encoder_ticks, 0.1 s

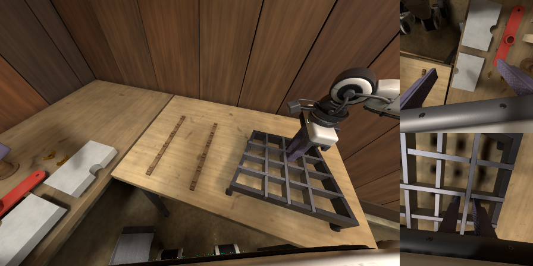R joints 97 73 -99 117 -89 87 -23, 391 -336 59, 1 1 -100, 92 -38 0, 26. L joints 6 109 25 115 122 -108 34, 300 390 277, 0 0 -100, 0 100 0, 128. Torso joints 298. Base. Head -4 48. Camera 149 -5 465, 67 -5 -74, -7 -100 0
3155,2876,919,3380,1034,3033,1783,26,2119,3285,2335,3359,3435,815,2433,128,298,0,0,2048,2003,2595

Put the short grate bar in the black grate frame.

3168,2878,932,3382,1050,3055,1783,26,2119,3285,2335,3359,3434,815,2433,128,298,0,0,2048,2003,2595
